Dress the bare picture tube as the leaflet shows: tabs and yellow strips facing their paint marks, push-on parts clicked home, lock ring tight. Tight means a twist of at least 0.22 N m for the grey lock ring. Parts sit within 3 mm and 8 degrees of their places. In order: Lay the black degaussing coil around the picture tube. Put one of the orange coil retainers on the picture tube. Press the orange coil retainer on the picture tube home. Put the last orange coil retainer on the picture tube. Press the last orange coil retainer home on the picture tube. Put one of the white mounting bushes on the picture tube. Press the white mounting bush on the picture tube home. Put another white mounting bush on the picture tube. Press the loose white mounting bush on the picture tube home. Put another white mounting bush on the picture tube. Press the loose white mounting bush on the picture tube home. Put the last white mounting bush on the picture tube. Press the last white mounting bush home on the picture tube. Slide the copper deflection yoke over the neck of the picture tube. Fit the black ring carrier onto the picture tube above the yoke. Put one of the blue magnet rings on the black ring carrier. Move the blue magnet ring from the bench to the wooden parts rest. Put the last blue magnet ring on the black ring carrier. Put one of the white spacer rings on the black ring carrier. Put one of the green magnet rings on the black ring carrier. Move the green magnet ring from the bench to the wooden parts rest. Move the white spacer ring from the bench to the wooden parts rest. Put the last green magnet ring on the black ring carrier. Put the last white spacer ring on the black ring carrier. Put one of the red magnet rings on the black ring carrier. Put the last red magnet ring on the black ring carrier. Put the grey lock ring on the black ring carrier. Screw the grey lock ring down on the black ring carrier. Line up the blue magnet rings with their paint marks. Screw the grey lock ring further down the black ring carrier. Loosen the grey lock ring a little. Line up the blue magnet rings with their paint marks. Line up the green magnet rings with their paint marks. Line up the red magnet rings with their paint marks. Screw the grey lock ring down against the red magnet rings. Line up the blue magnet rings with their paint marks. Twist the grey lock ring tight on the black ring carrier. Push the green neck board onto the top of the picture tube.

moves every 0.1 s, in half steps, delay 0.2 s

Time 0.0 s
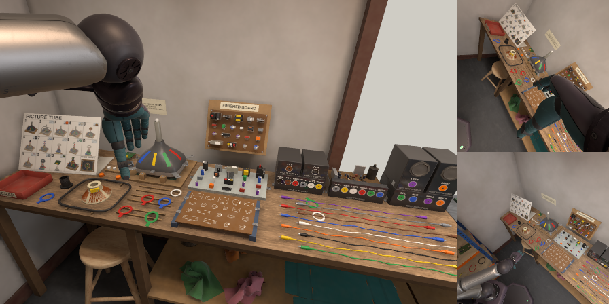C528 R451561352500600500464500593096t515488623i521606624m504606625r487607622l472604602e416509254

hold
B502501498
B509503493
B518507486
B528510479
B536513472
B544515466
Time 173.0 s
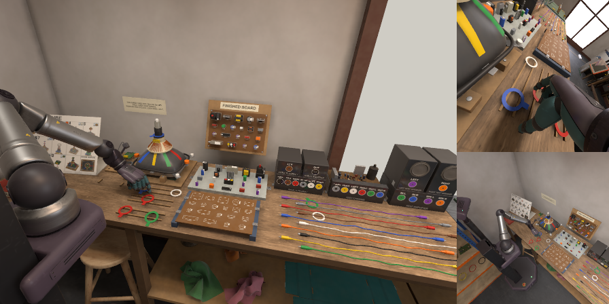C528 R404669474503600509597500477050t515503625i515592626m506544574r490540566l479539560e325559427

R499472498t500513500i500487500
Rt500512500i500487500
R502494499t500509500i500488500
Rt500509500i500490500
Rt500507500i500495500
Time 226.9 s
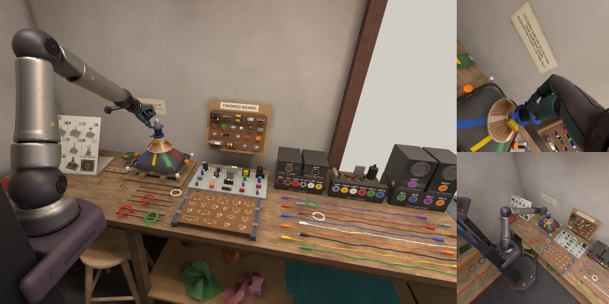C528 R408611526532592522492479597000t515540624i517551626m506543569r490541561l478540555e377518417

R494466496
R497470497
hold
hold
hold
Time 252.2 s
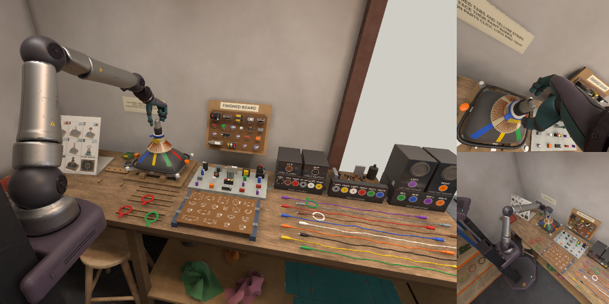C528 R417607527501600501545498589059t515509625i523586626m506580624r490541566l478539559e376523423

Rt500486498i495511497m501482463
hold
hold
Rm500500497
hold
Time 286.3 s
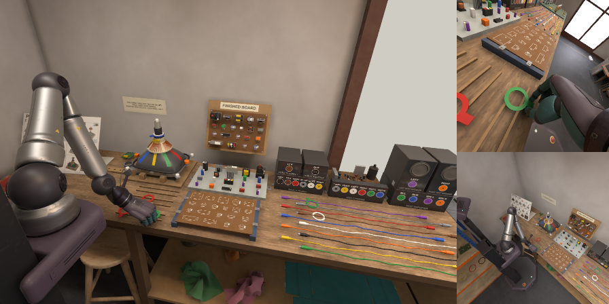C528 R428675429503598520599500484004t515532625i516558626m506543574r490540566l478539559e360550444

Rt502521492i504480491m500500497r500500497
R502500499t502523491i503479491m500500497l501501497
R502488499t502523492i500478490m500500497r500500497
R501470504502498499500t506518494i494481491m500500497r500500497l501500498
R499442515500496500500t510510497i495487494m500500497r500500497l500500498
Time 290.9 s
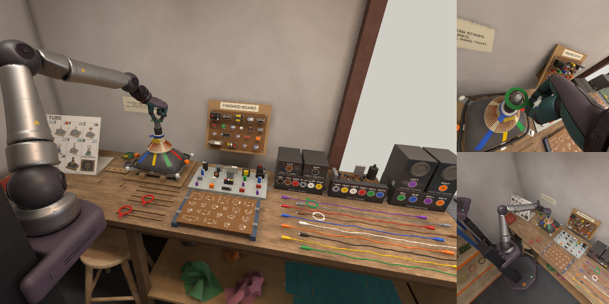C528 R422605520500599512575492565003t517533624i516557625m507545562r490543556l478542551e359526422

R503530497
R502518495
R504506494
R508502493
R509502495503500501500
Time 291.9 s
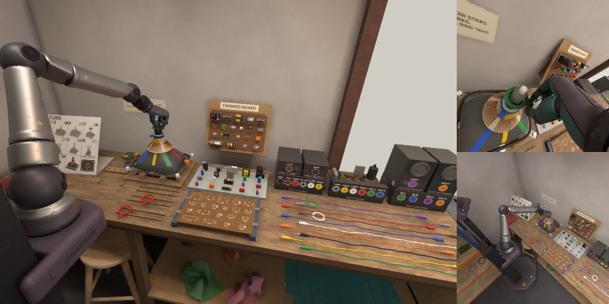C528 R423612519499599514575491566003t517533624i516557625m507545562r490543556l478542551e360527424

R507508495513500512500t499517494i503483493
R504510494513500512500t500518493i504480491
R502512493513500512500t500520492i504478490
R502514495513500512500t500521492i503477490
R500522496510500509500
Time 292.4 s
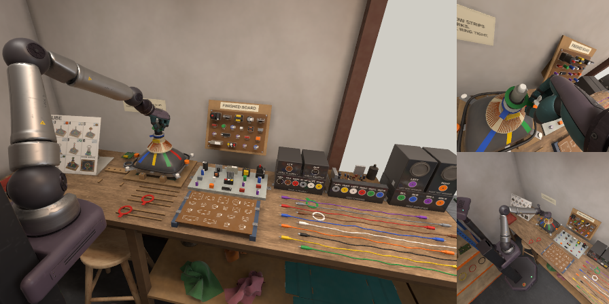C528 R423614519492597522576492565002t517534624i520557626m507545562r490543556l478542551e367524422

R499530498
R499530498
R501528497
R502520495
R501512497t501516494
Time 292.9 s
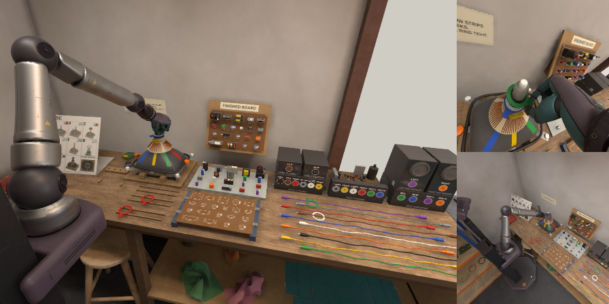C528 R423619519488596526576492564000t516540622i518549623m507545562r490543556l478542551e371524423

Rt502516494
R499504498t500499502i499502502m500499512r500497510l501497509
Rt500500502
Ri499500501
Rt500504500l500500502
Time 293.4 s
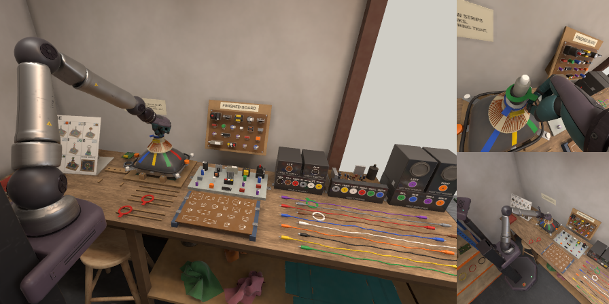C528 R423621519488596526576492565000t515539624i517552625m507543571r490540563l479539558e372524423

Rt500503500i500499500
R501500497t500498500i500503500
Rt500491500i499510500
Rt500488500i498513500
R501496497t500490500i499511500
R501492497
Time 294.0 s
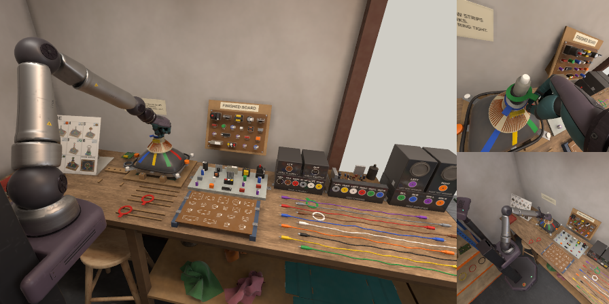C528 R423622519488596526576492565000t515535625i516558626m507544574r490540566l479539560e372524424

R501484497
R501478497
R501474497
hold
hold
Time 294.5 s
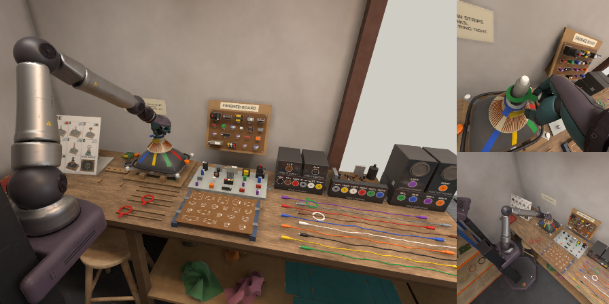C528 R423619519488596526576492565012t515528625i516566626m507544574r490540566l479539560e371523422

hold
hold
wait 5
R501498497499502503500
R499496492497514508500t500498500i500502500
R497490486493528516500
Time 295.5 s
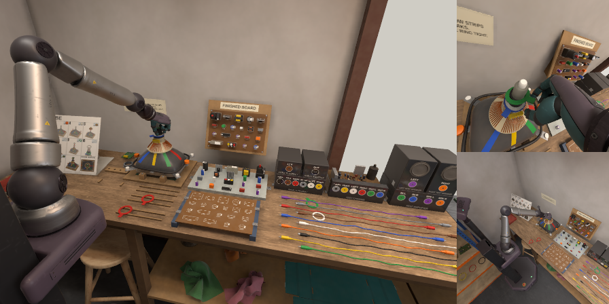C528 R423618519488596526576492564012t515528625i516566626m507544574r490540566l479539560e371523422

R496480484495534515500t500499500
R501468485497532510500
R502458489500528504500
R503452490501522504500t500503499i499498499
R500450496t500502500i499498500
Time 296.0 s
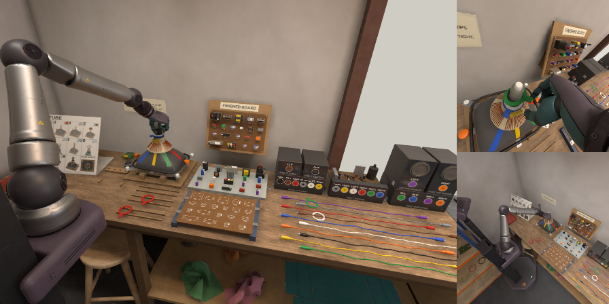C528 R422614516486595526587500549014t515526625i516568626m507544574r490540566l479539560e361526422

R500450500503508501500t500506500i500495500
R498456505t500504500
R497466508t500505500i501494500
R497478508t500504500i501494500
Rt500504500i501494500
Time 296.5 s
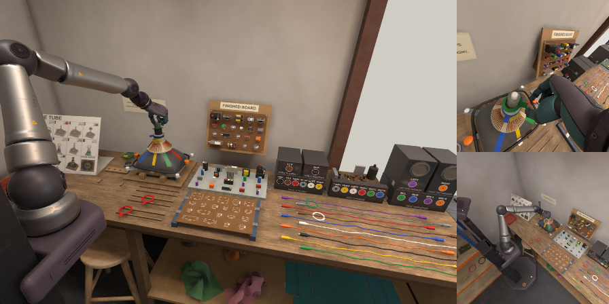C528 R422605517487595528590500543006t515532624i516562626m507544574r490540566l479539560e357526420

Rt500504500i501494500
Rt500505500i500494500
Rt500505500i500494500
Rt500505500
Rt500502500
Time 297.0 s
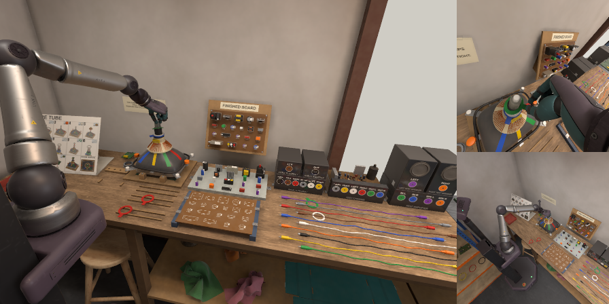C528 R422604518487595528590500543000t515539625i516553626m507544574r490540566l479539560e357526420

Rt500506498i501493498m500500499l500500499
Ri501495498m500500497r500501498l500501498
hold
Rt500504499i500498499r500501498l501501498
Rt500504499i500501500l501500500
Rt500504499m500500501r500500501
Rt500504499m500500502l500499501
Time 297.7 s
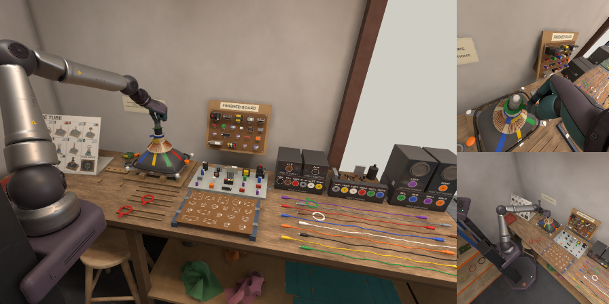C528 R421604518487595528590500543000t515538625i517549625m507544571r490541564l479540558e357526420

R503506501503498501500
R502514510506498500500r500500501l500500501
R502520512506498500500l500500501
R501520508506498500500
R501518504i500502500m500500501
R502516499t500503499
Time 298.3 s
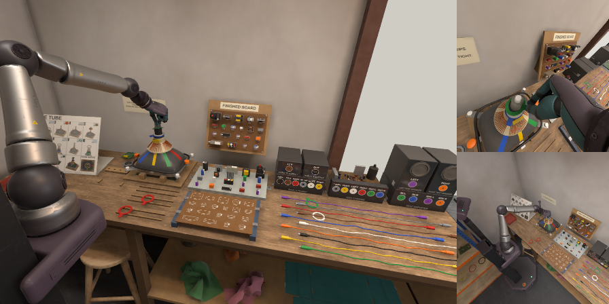C528 R421606520487594530590498544000t515538625i517549625m507544573r490541565l479539559e358526421

R502514499
R501514497
R503512497500498500500t500504499i500501500
R504510494500496500500
R506506493
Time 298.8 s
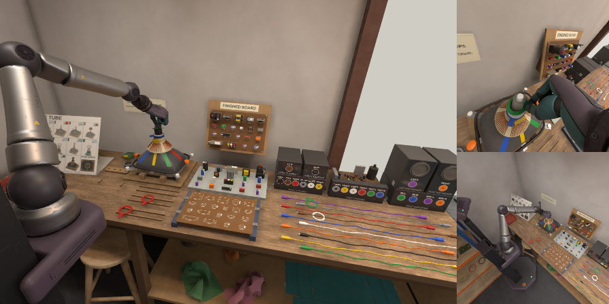C528 R421609520486594531589498545000t515538625i517550625m507544574r490541565l479539559e359527422

R508506493500494500500
R508504493500494500500t500503499
R507504491500494500500
R507504491501494502500
R505506492501494502500t500504499
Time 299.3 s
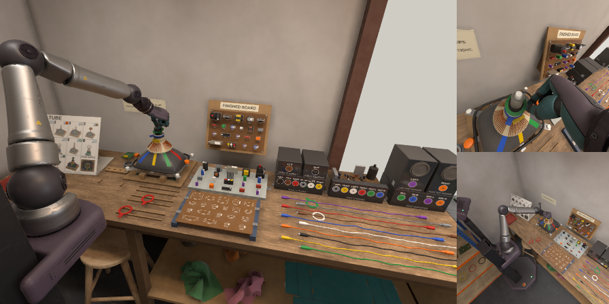C528 R423611519485594531588498548000t515538625i517550625m507544574r490541565l479539559e362525422

R506502493m500500499
R506500493
R507494491500498500500
R508488488t500503499
R509480486
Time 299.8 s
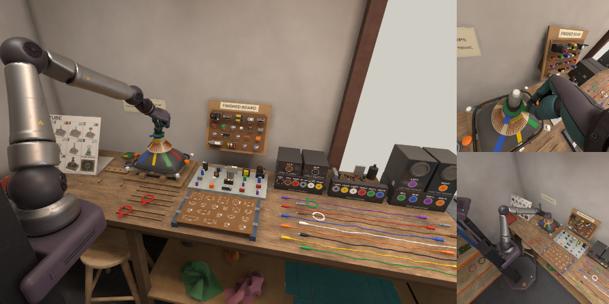C528 R423612518484594530586499550000t515538625i517550625m507544573r490541565l479539559e365524421

R509476484
R508478486
Rt500504499
hold
Rl500500499
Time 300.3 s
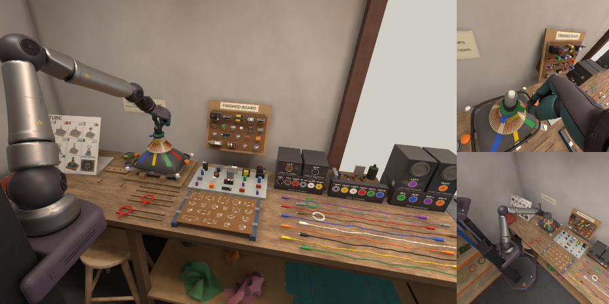C528 R425608516484594530586499551000t515538625i517550625m507544573r490541565l479539559e366522418

hold
Rt500503499
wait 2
B500497500
Rt500504499 B500490500
Rr500500499 B500480500
B500470500
B501460500
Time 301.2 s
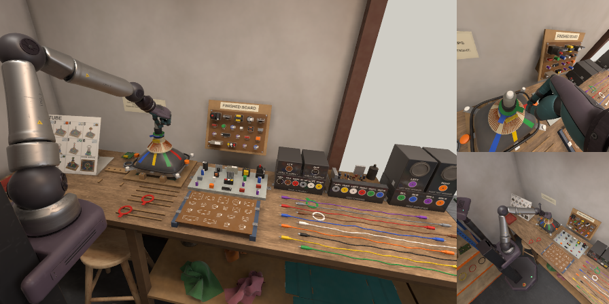C528 R427608515484594530586498551000t515538625i517550625m507544573r490541565l478539558e370522417

Rt500503499 B501452500
B501445500
B500439500
Rt500504499 B501435500
B501432500
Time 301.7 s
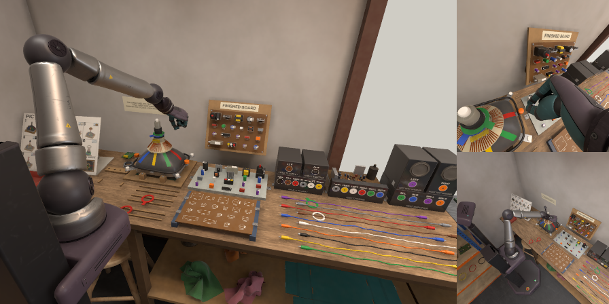C528 R451608511484594530586499551000t515538625i517550625m507544573r490541564l478539558e395522412

Rm500500499 B501431500
Rt500503499 B500430500
B501431500
B501434500
B501439500
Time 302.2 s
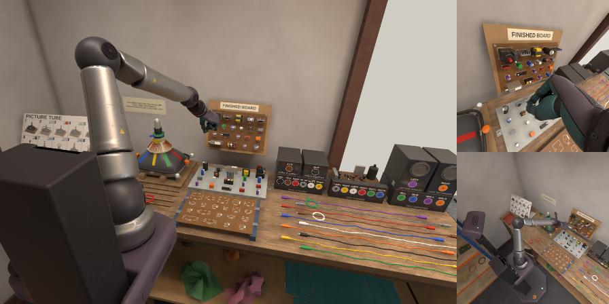C528 R487608503484594530586499551000t515538625i517550625m507544572r490541564l478539558e431522405

Rt500504499 B500445499
B501452500
B501460500
B500469500
B500479500
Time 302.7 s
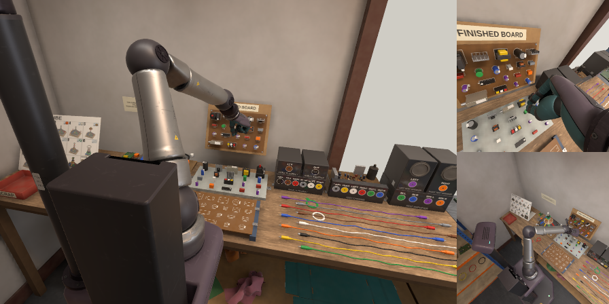C528 R517608497484594530586499551000t515538625i517550625m507544572r490541564l478539558e459522400

B500489500
hold
hold
Rt500503499
hold
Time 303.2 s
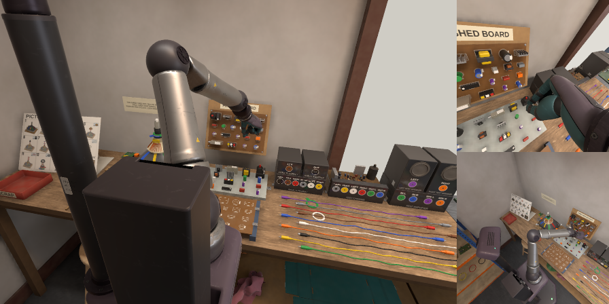C528 R524608496484594530586499551000t515538625i517550625m507544572r490541564l478539558e465522399

hold
hold
hold
hold
Rt500502499i500504501
Rt500492501i499515503
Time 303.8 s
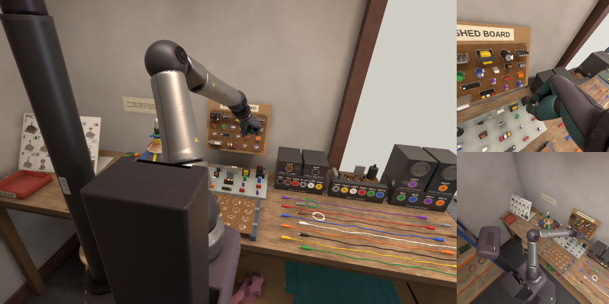C528 R524608496484594530586499551000t515538625i517550625m507544572r490541564l478539558e464522399

Rt499475503i497536504m500500501
Rt500461501i498547500m500500502r500500501
Rt501459498i499544496l500500501
Rt501472496r500500502
Rt500484496i500514496
Rt500494498
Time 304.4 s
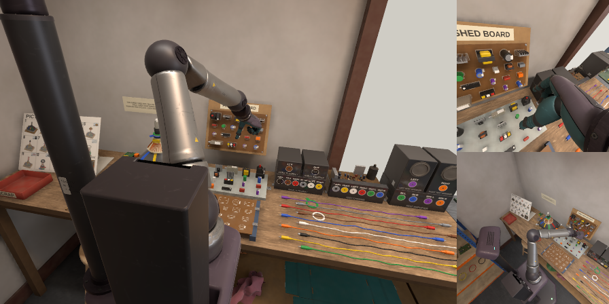C528 R524608496484594530586499551064t515493625i515602625m507544574r490540565l478539559e465522399

hold
R510504492t500511501i500490502
R524516480500502500500t500516501i500489502
R545532466497504499500t500516498i500488501
R567550451497506499500t500512492i500495499
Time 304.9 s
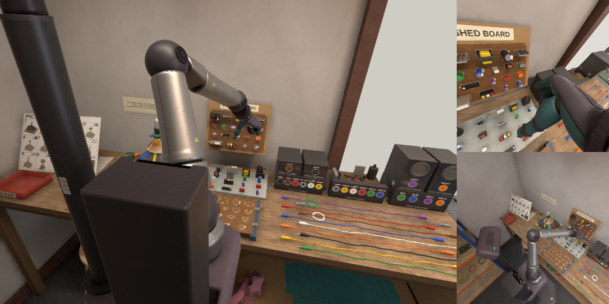C528 R525609495484594530586499550058t515497624i515596627m507544574r490540566l478539559e465521399

R583564442495508498500t501513483
R598576432495510498500t501510486i500493490
R610584430495512498500t501512490i500490485
R616590429495512498500t501511496i501490483
R622594433495512498500t500507499i501491490
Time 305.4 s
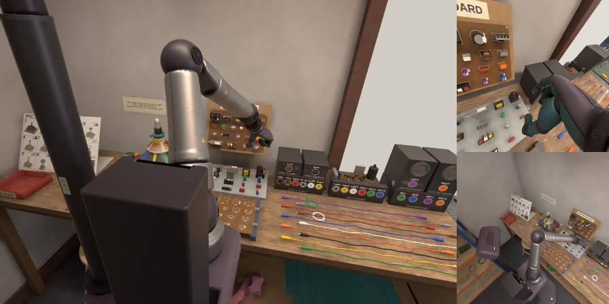C528 R541621484487595528589499546031t516517608i515582618m507544574r490540566l478539559e477521401

R626596438493512498500t500505500i501490496
R629600446493512498500t500503500i501490499
R631600456495512498500t500499500i501495500
R630600465495512498500i500496500
R630600476495512498500t500501500i500498500
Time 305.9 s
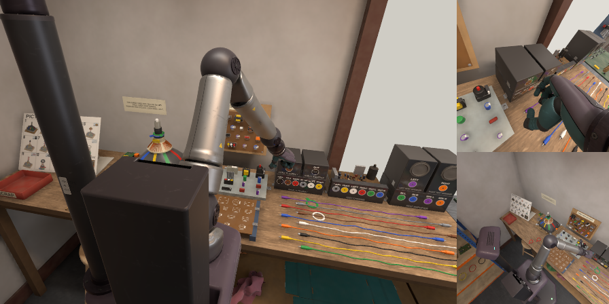C528 R565641473490596524592500538016t517525607i517568608m507544574r490540566l478539559e501527407

R625596486495512498500i500498500
R619590497495512498500t500500499
R605580505495510498500t501502499i501496499m500500499r500500499
R589566513495508498500t501500500i500499500m499500500
R565548513t500503500i500497499m500500499
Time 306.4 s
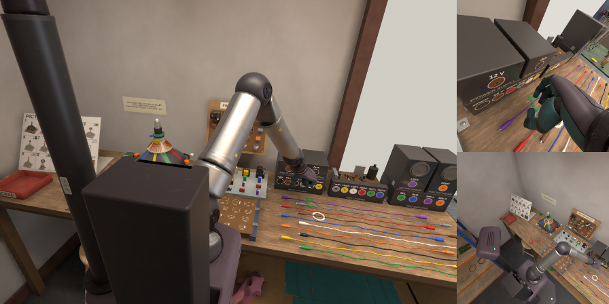C528 R590660470493597521595500531014t517525606i517566608m507544574r490540566l478539559e521544414

R538528511499504498500i500502500m500500501
Rt500501500r500500501
hold
hold
hold
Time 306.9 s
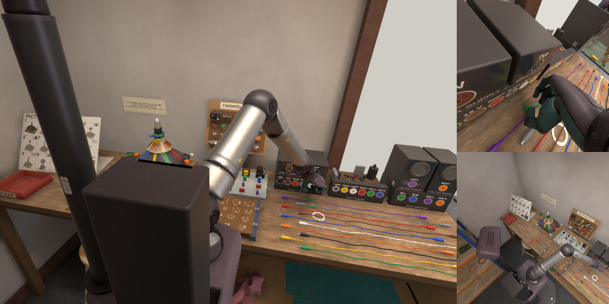C528 R599666472494598520596500529012t517528606i518566607m506544574r490540566l478539559e524553418

hold
hold
hold
R497498499
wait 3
R499514498t500501500i500499500
R501530497500502500500
R502544499
R502546499500504500500
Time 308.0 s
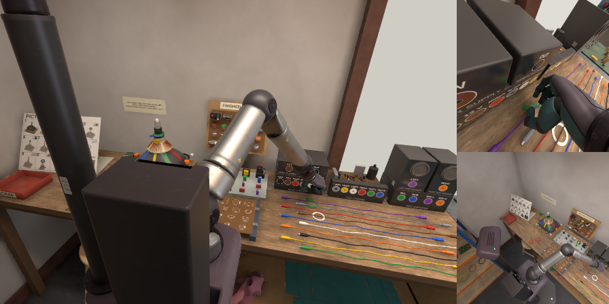C528 R598667472494598520596500528012t517528606i518566607m506544574r490540566l478539559e525554419

R501540497
R499532498
R499524498
R499520498
R499514498
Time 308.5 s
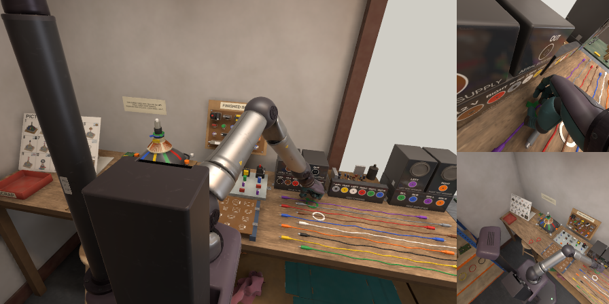C528 R599676472494598520596500527011t517528606i518566607m506544574r490540566l478539559e526560421

hold
hold
hold
hold
R499500498
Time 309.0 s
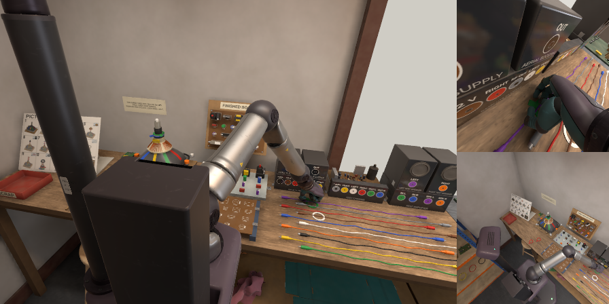C528 R599678472494598520596500527011t517528606i518566607m506544574r490540566l478539559e527561421

R499504498
R500506500
R500506500
R498504501
R498504501
Rt500504500i500495500
hold
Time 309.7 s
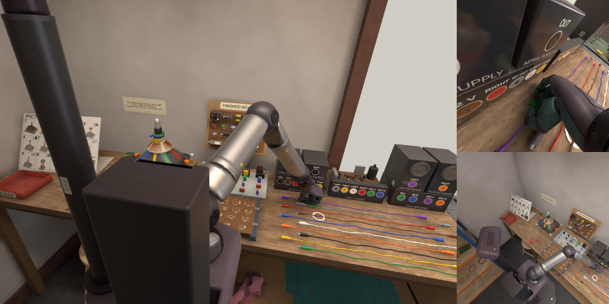C528 R599679472494598520596500527011t517528606i518566607m506544574r490540566l478539559e527562421

R499502498i500495500
Rt500503500i501495500
Ri501495500
Rt500498500i501495500
Rt500498500i500499500
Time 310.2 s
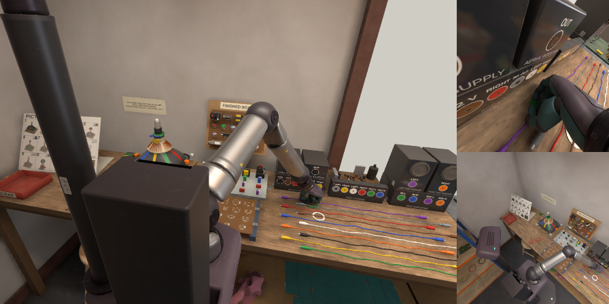C528 R599679472494598520596500527003t518533606i518559608m506544574r490540566l478539559e527562422

Rt500502499i500498499m500500499r500500499
Rt500506498i500497498m500500497r500500497l501500497
Rt501506498i501496498
R499504498i501495497m500500497r500500497
Rm500500497r500500497l501501498
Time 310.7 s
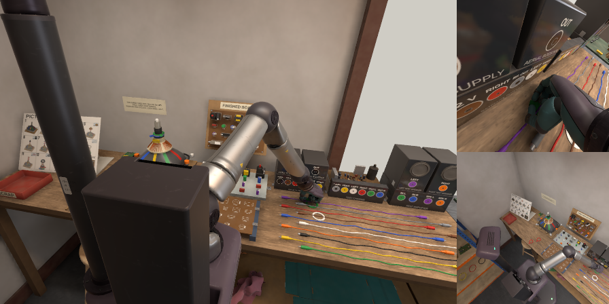C528 R599679472494598520596500527003t518533606i518558608m506544573r490540565l479539558e527562422

Rm500500497l501501498
Rm500500497r500500497l500501498
hold
Rt500504498m500500497r499500497l500500498
hold
Rm500500497r500501497l500501498
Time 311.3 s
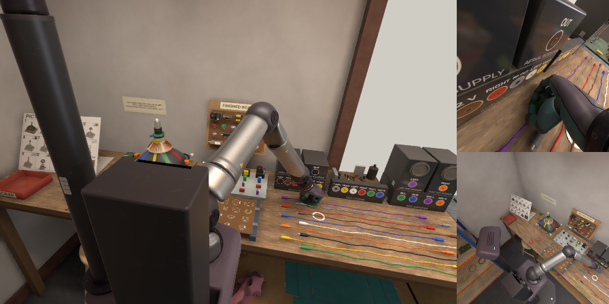C528 R599680472494598520596500527002t518533606i519558608m507544567r490540560l479540554e527562422

hold
R499498498m500501498l500501499
R498498501m500501498r499501499l500501499
R497498503
R498496511504500500500
R499494515511500502500r500502499
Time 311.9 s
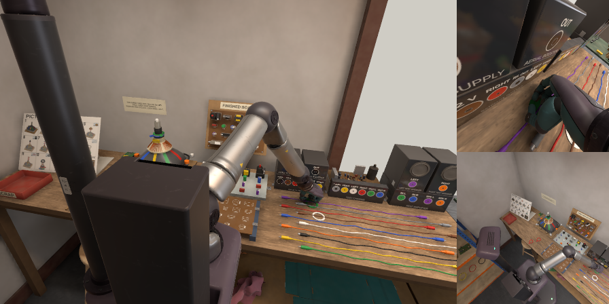C528 R599679472494598520596500527003t518533606i519558608m507545563r490542556l478542551e527562422

R500490517519500505500t500503498i501495498
R501484515529500508500t499501499i500497499r500501500
R500480511537498512500i500498499m500500502r500499501l501499501
R501474508544498513500r500499502l501499502
R502470506546500514500i501497498
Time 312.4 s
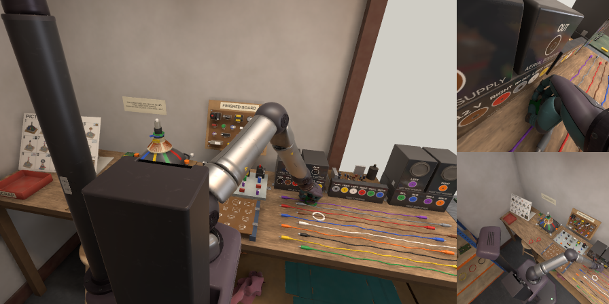C528 R599678476491594533596500527003t518533606i518558608m507545563r490543556l478542551e538560412

R501468504548500514500t500502498i501496497
R501468504548500514500t501503498i501495497m500500499r500501499l500500499
R501470502551500515500
R503470501551500515500t500504497i501494497r500501498l500501499
R502472499551500515500m500500499l500501499
